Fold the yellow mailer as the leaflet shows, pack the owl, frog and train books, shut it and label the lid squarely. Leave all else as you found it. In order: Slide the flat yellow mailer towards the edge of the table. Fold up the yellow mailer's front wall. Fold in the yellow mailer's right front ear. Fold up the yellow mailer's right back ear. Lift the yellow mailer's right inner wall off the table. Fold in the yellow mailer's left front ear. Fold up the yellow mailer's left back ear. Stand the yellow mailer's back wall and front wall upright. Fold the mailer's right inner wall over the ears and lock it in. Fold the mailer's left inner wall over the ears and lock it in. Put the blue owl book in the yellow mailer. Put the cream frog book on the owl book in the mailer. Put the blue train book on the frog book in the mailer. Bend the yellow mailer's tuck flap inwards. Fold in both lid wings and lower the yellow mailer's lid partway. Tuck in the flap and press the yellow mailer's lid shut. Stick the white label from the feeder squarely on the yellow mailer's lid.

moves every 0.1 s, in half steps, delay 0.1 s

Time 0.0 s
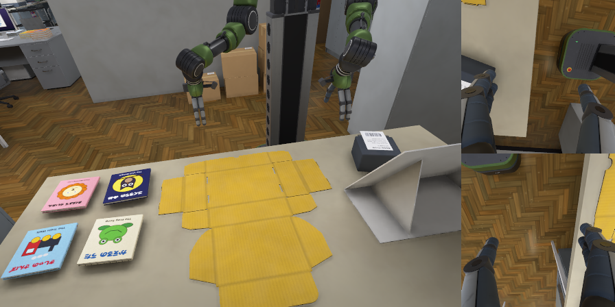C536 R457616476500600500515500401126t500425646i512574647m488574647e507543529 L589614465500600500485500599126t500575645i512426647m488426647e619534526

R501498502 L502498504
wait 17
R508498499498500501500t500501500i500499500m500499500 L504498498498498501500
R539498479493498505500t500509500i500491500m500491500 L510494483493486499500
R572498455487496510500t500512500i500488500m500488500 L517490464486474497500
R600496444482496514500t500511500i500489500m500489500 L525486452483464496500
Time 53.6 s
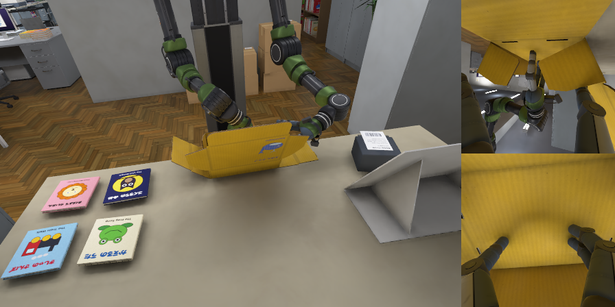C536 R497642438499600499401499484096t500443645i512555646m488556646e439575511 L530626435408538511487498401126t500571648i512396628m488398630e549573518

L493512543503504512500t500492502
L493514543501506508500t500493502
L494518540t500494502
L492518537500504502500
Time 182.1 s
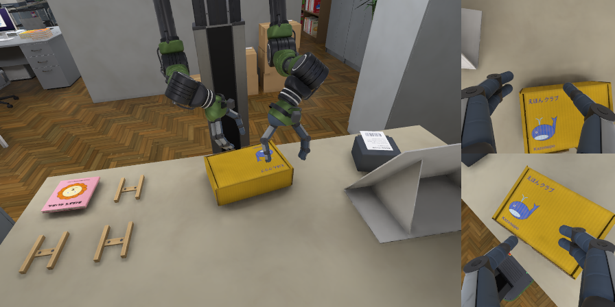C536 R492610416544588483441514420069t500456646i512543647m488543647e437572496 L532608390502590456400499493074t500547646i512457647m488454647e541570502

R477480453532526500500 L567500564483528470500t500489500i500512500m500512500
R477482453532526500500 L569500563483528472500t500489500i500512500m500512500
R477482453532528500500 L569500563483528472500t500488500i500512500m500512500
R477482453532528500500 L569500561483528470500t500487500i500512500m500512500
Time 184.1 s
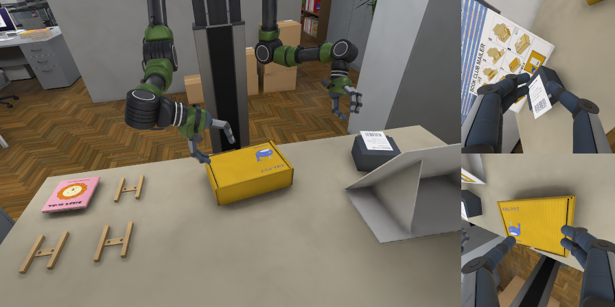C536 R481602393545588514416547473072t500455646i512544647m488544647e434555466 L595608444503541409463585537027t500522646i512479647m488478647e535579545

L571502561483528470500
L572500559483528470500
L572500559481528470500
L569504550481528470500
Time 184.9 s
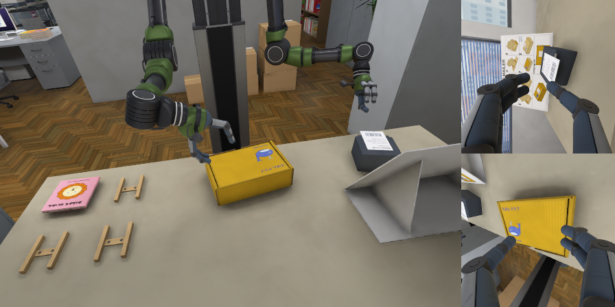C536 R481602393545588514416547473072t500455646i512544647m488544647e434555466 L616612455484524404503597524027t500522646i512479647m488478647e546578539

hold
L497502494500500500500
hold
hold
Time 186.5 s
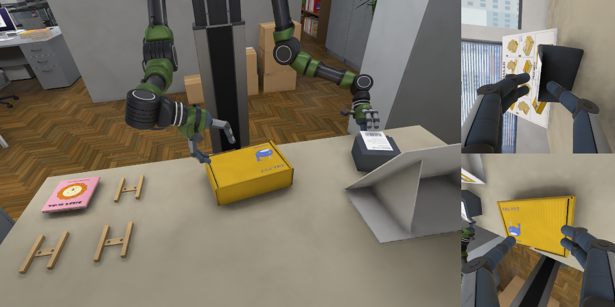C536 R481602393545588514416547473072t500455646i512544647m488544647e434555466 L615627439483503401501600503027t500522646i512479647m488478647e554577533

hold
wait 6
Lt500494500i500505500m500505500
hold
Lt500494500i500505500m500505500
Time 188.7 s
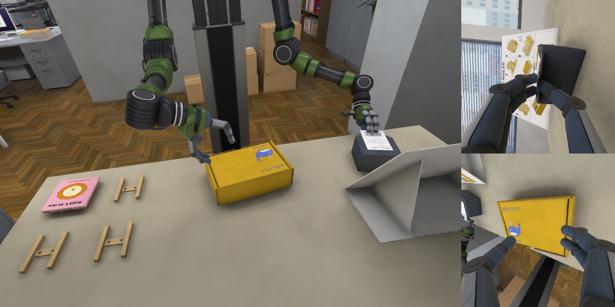C536 R481602393545588514416547473072t500455646i512544647m488544647e434555466 L615627439483504401501600503000t500506646i512492647m488492647e554577533

hold
L500496504
L499492506
L499486510
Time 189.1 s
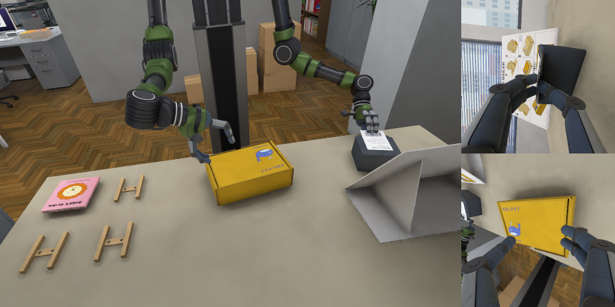C536 R481602393545588514416547473072t500455646i512544647m488544647e434555467 L615627439483504401501600503000t500505645i512493646m488493647e553577533

L501482512
L500476516
L502468516
L502456520
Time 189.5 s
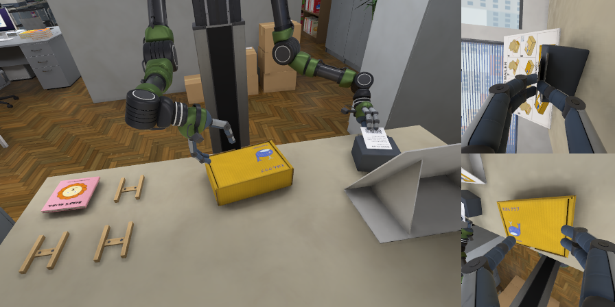C536 R481602393545588514416547473072t500455646i512544647m488544647e434555467 L615624441483504401501600504000t500505645i512492646m488493647e552577535

L503436525
L495422526
L477418521500498500500
L449434504500496500500
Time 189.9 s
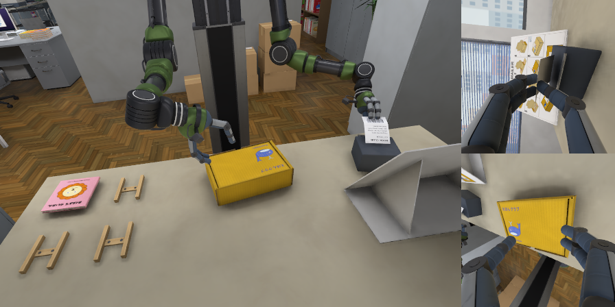C536 R481602393545588514416547473072t500455646i512544647m488544647e434555466 L615613445484504401501600504000t500505645i512492646m488493647e547578538

L418460480502492500500
L394484461502490500500
L385494454502488500500
L383498454502488500500
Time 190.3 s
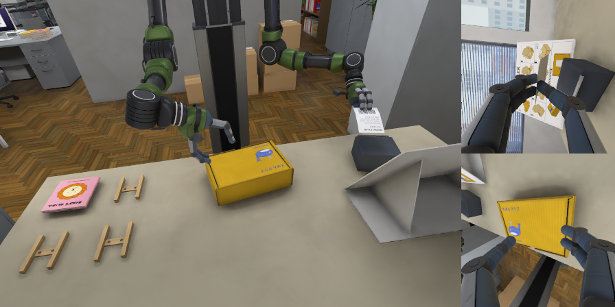C536 R481602393545588514416547473072t500455646i512544647m488544647e434555466 L600606440489506401501600506000t500505645i512492646m488493647e534579545

L384498456502488500500
L384498456502488500500
L384498458502488500500
L382498460504488500500
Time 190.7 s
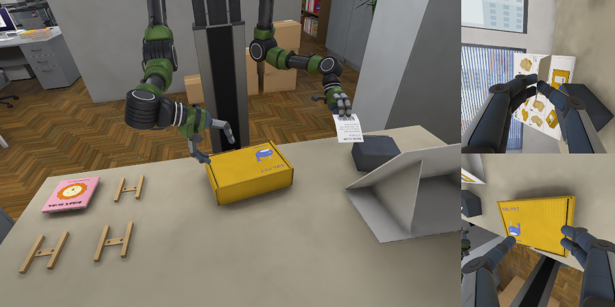C536 R481602393545588514416547473072t500455646i512544647m488544647e434555466 L580606432497508400500600508000t500505645i512492646m488493647e529577556

L382498462504488500500
L381496466504486500500
L379498470502486502500
L378498472502488502500
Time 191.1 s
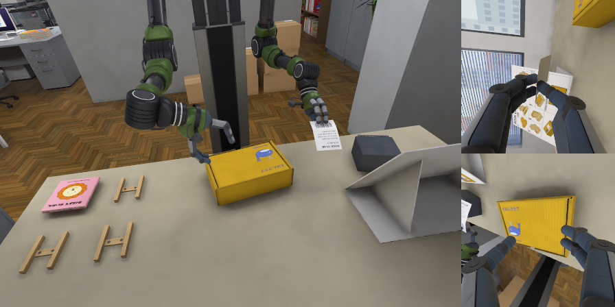C536 R480602393545588514416547473072t500455646i512544647m488544647e434555466 L558606425506511401500599511000t500505645i512492646m488493647e534576562

L378498476504488500500
L378498478504488500500
L377498482504488500500
L377498483504488500500
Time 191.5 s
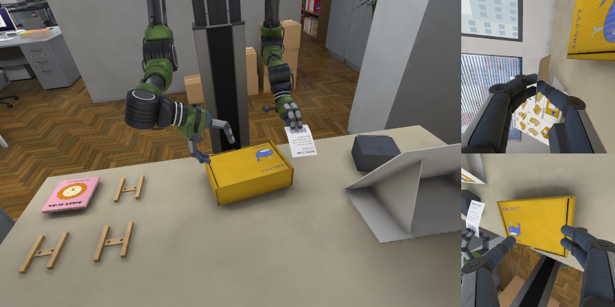C536 R481602393545588514416547473072t500455646i512544647m488544647e434555466 L536606420513513402498599513000t500505645i512492646m488493647e541577557

L377498487504488500500
L374498489504486500500
L374498489504486500500
L374498489504488500500
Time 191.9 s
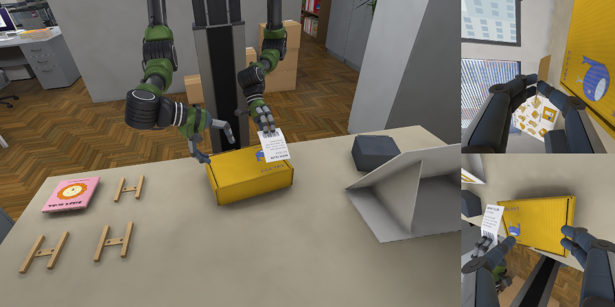C536 R480602393545588514416547473072t500455646i512544647m488544647e434555466 L514606417522515404497599515000t500505645i512492646m488493647e540579544

L376498489504488502500
L400498492504490502500
L442498497
hold
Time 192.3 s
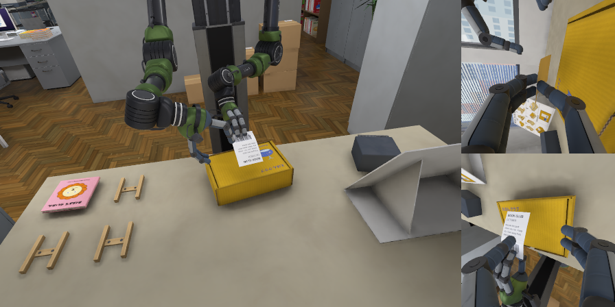C536 R480602393545588514416547473072t500455646i512544647m488544647e434555467 L494606415529517406495599516000t500505645i512492646m488493647e531578533

L498498502500500500500
hold
hold
L504522498502502500500
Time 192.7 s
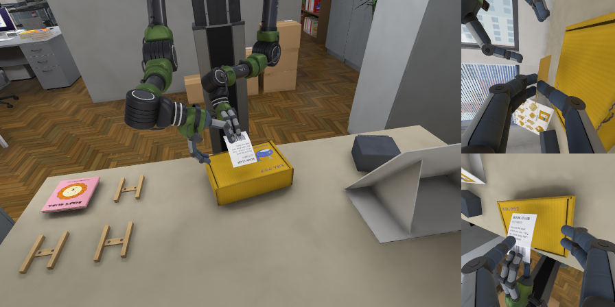C536 R480602393545588514416547473072t500455646i512544647m488544647e434555467 L492606415529517406495598517000t500505645i512492646m488493647e531578532

L504544496508502503500
L504552498517500506500t500488495i500510496m500511495
L502546504525500509500
L499536510535500510500
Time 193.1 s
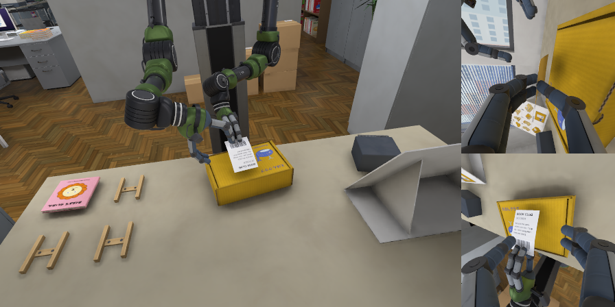C536 R480602393545588514416547473072t500455646i512544647m488544647e434555467 L493612414528522407494598521000t500505645i512492646m488493647e530578532

L499528512541500513500
L497518508545500513500
L500512504545500513500
L500506500545500513500
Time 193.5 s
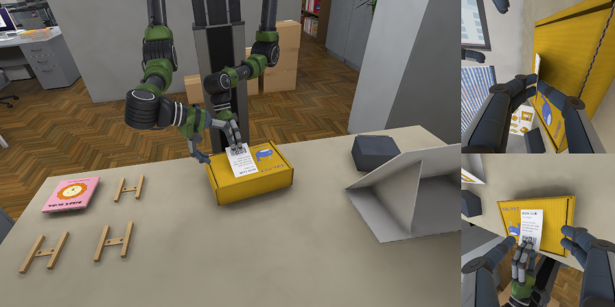C536 R480602393545588514416547473072t500455646i512544647m488544647e434555467 L493619416526548416486587546000t500505646i512492646m488493647e528577526

L502506500543500513500
L500502500529500509500
hold
hold
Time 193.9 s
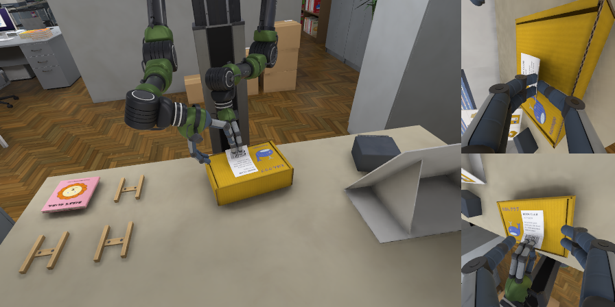C536 R480602393545588514416547473072t500455646i512544647m488544647e434555467 L492620416521568430481574565000t500505646i512492646m488493647e526575519

hold
R529510513 Lt500491496i500508497m500509497
R555524525 L502498502t500497499i500503499m500503499
R575534533 Lt500501500i500499500m500499500
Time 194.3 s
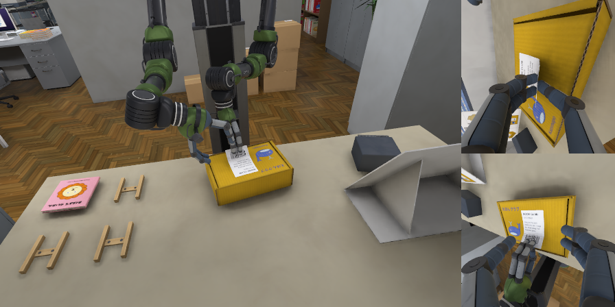C536 R483603394545588514416547473072t500455646i512544647m488544647e436556468 L492620416521568430480573565000t500505646i512492647m488493647e526575519

R579534533500502500500 L502496502t500502500i500498500m500498500
R578534535 Lt500503500i500496500m500496500
R576536535 Lt500504500i500495500m500495500
R563538528 Lt500515500i500489500m500489500
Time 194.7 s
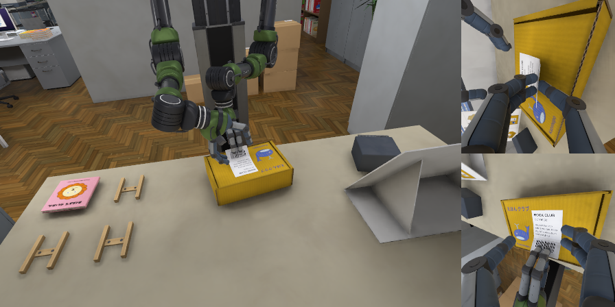C536 R495609399545588514415547474072t500455646i512544647m488544647e440558471 L492620416521568430480573565000t500507646i512490647m488491647e526575519

R548540522 Lt500516499i500493500m500492500
R527536513 Lt500515499
R513532508 Lt500509499
R504530504 Lt500505499
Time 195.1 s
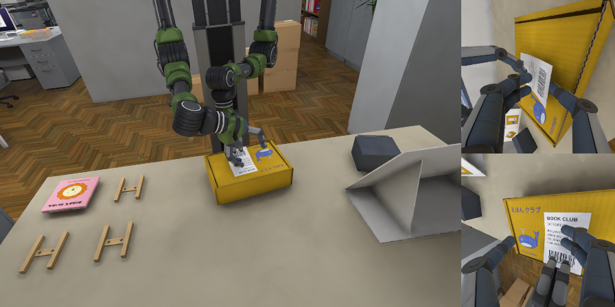C536 R505617403545588514415547474072t500455646i512544647m488544647e444558473 L493620416521568430480573565025t500523645i512482647m488482647e526575519

R500526502 Lt500502499
R500520504 Lt500499500
Lt500497500
R502514504500500498500i500505501m500505501 Lt500496500
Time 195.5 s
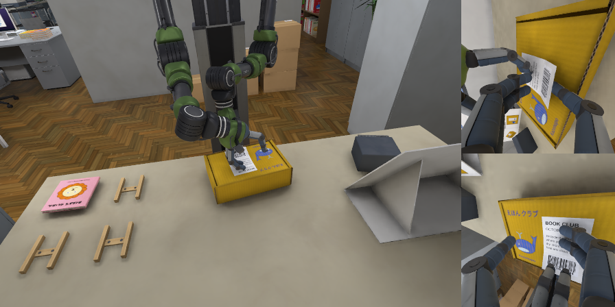C536 R505619403544589513415546474068t500455646i512540646m488540646e444558472 L493620416521568430481574565027t500526645i512482647m488481647e526575519

Ri500506501m500506501 Lt500496500
Ri500507502m500507501 Lt500496500
Ri500508502m500508501 Lt500496500
Ri500509502m500509501 L500498504
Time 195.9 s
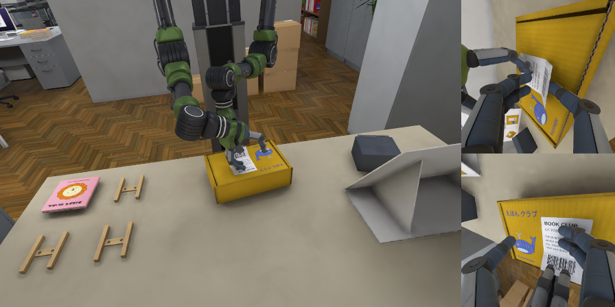C536 R505620403544589513415546474068t500455646i512540646m488540646e444558472 L492620416521568430481573565023t500522645i512482647m488481647e526575519

Ri500510502m500510501 L499498506
Ri500511502m500511501 L497498512t500498500
Ri500512502m500512501 L496496516
Ri500513501 L496494520
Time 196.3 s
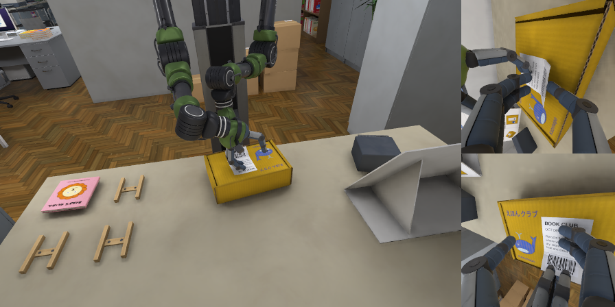C536 R505619403544589513415546475069t500455646i512540646m488541646e444558472 L492620417521568430480573565022t500521646i512482647m488481647e526575520

Ri500513501m500513500 L493492523t500497499
Ri500514501m500513500 L493492527
Ri500515501m500514500 L490492533
Rm500514500 L492494531t500500499
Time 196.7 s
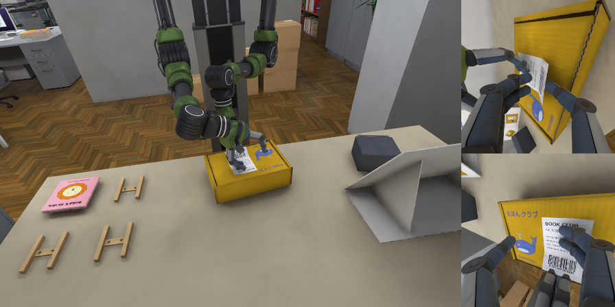C536 R505619402544589513415546475069t500455646i512541646m488541647e444558472 L491620420521568430480573565020t500519646i512482647m488481647e526576522

Ri500515500m500514500 L493496527t500501500
Ri500515500 L496496518
Rm500514500
Ri500516500 Lt500501500
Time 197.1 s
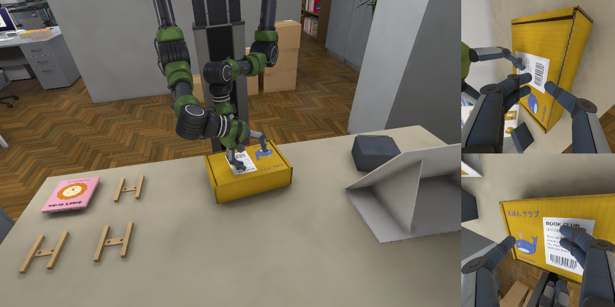C536 R505619403544589512415546474070t500455646i512542647m488543647e444558472 L490618425521568430480573565020t500519645i512482647m488481647e528576525

Rm500515500 L500500500
Ri500517500
Rm500515499
Ri500517500
Ri500518500m500516499 L500502498
hold
Ri500518499
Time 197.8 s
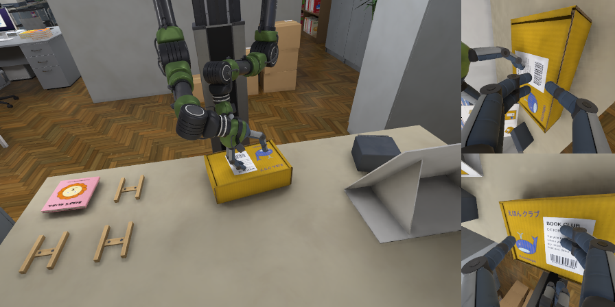C536 R505619403544589513415546474072t500455646i512543647m488544646e444558472 L490619425521568430480573565021t500520645i512482647m488481647e527576525

Ri500518499 L500500498
hold
Ri500519499
hold
R496508504 L507490511t500508500i500491500m500492499
R498490502i500519499 L521470531t500517500i500483500m500484499
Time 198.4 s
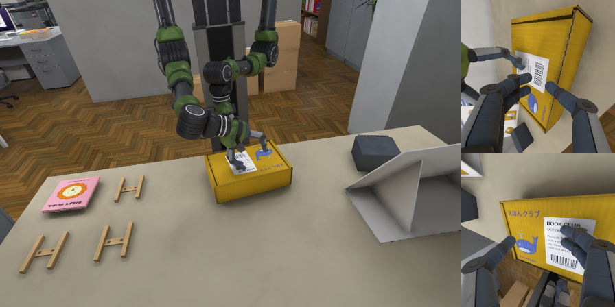C536 R506619403544589513415546474072t500455646i512543647m488544646e444558472 L490619425521568430480573565021t500520645i512482647m488481647e527576525

R498484496502502498500 L547456544494500499500t500524500i500476500m500476500
R502492484 L575458543484500496500t500522500i500477500m500477500
R504506482500504498500i500508499m500500501 L600466538477502493500t500515500
R504520486i500504500m500491501 L613474529473502491500
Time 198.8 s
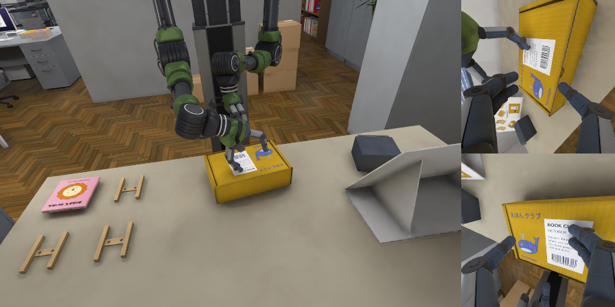C536 R506617400545588513415547475084t500455646i512555646m488557646e444556470 L502611432522562425482578560073t500546646i512456647m488456647e535579537

R500526496i500502500m500489501 L618478524473500491500
R500524500i500501500m500489500 L618480520473500491500
R502512502i500501501m500491500 L618482520473500491500
R503490508502498496500i500500501m500496500 L619482518471500491500
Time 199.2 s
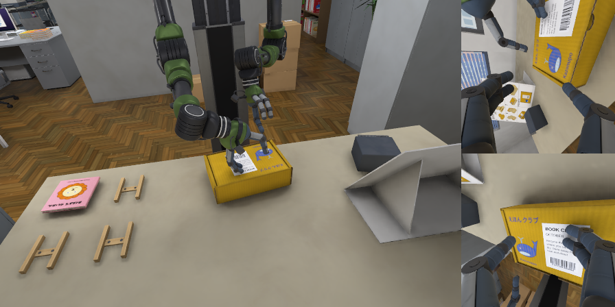C536 R505618399544589511414545476076t500455646i512551645m488545647e445555469 L523607436524548415487588546079t500549646i512453647m488453647e543578554

R499476526i500500502m500499500 L597484517477500493500
R490468553i500498501m500501500 L557488513485500494500
R479474572i500494500
R475488578i500494500
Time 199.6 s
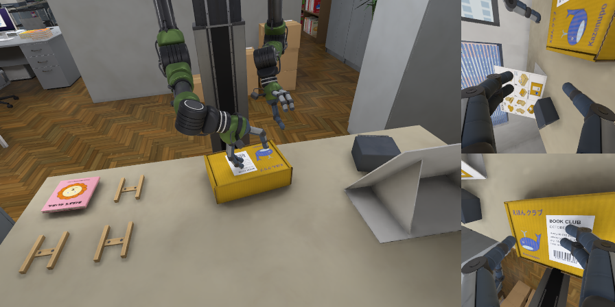C536 R505615404544589512415546476075t500455646i512551647m488543647e443560474 L536605437525538411490593537079t500549646i512453647m488453647e544576564

R478506566i500495500
R484520550i500497500
R490530531
R496534516
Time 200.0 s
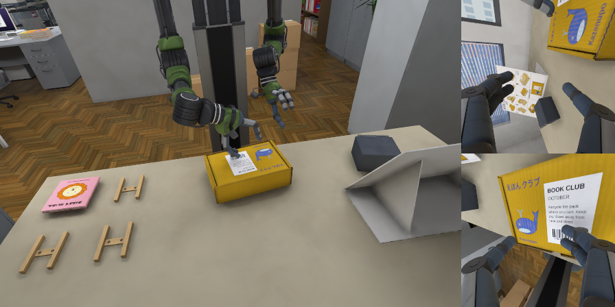C536 R501617416545588512415547476072t500455646i512545647m488544647e439569488 L536604438525537411490593536079t500549646i512453647m488453647e544576565

R499528508
hold
hold
Rm500502500
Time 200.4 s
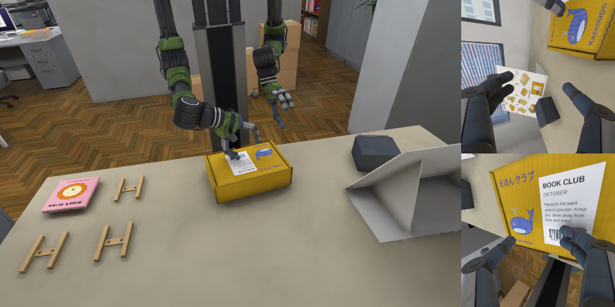C536 R501619416545589512415546476070t500455646i512542646m488542646e439569489 L536604438526537411490593536079t500549646i512453647m488453647e544576565

Ri500503501
Ri500504501m500503501
Ri500505501m500504501
hold
Ri500506501
Rm500505500
Ri500506501
Ri500507501m500505500
hold
R500510504m500506500
R500504504t500496500i500512500m500510500 Lt500504500i500496500m500495500
R500476504t500488500i500522499m500521499 Lt500513500i500487500m500487500
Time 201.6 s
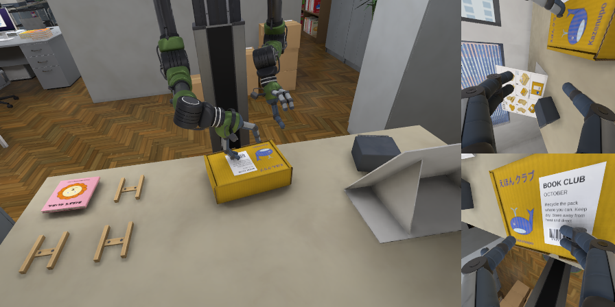C536 R501619417545589512415546475071t500455646i512542646m488543646e439569489 L536604438526537411490593536079t500549646i512453647m488453647e544576565

R496444502t500484500i500530498m500528498 Lt500519500i500481500m500480500
R477420493496500502500i500528497m500523498 L500498502m500484500
R452414482489500505500i500506500m500504500 L500498504i500491499
R423428473481502508500i500493501m500494501
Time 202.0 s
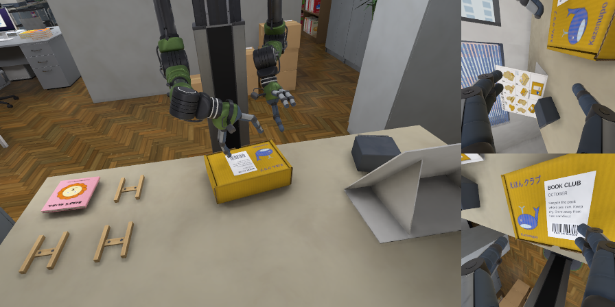C536 R498608415544590510414545475115t500439646i512572645m488570645e438569489 L536605438525537411490593536117t500568646i512434647m488433647e544576565

R405442465477502509500i500489502
R394454461474502513500m500495501
R390456457472502513500
R390458457472502513500
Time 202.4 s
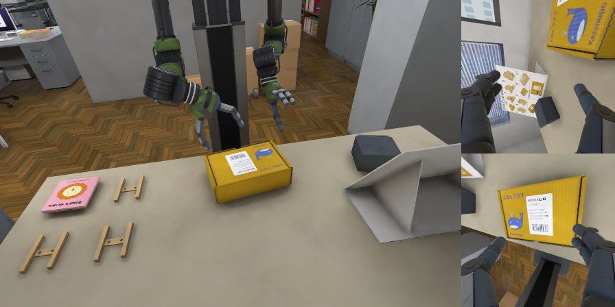C536 R479598408537593495411534470106t500438646i512562647m488562647e433570489 L536604438525537411490593536118t500568646i512433646m488433647e544576565

R398460460474502513500i500499500m500499500
R431472474483502510500
R467486488
R490496499
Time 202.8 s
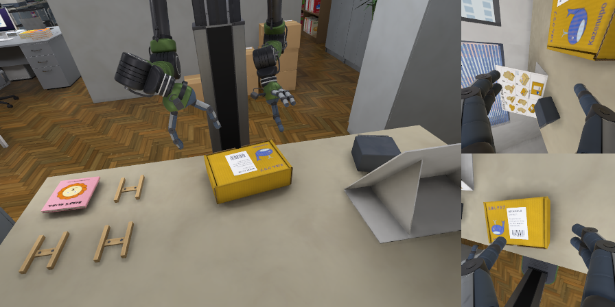C536 R465593402532593483409525467105t500438646i512561647m488561647e430569488 L536604438526537411490593536119t500568646i512433646m488433647e544576565

hold
hold
hold
hold
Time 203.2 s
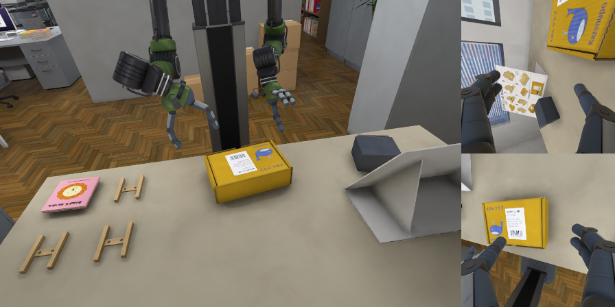C536 R465593402532593483409525467105t500438646i512561647m488560647e430569488 L536604438526537411490593536119t500568646i512433646m488433647e544576565

hold
hold
hold
hold
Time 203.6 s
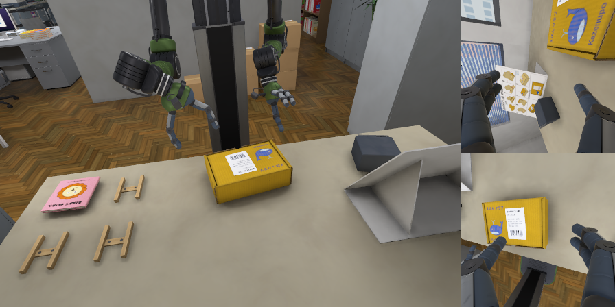C536 R465593402532593483409525467105t500438646i512561647m488560647e430569488 L536604438526537411490593536119t500568646i512433646m488433647e544576565

hold
hold
hold
hold
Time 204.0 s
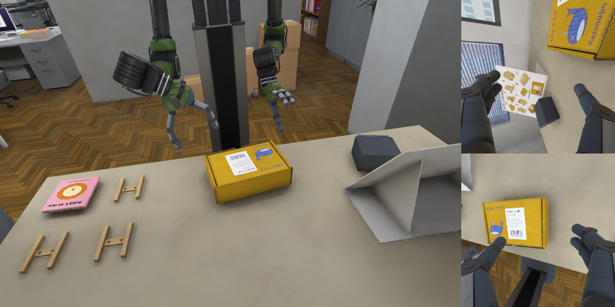C536 R465593402532593483409525467105t500438646i512561647m488560647e430569488 L536604438526537411490593536119t500568646i512433646m488433647e544576565

done
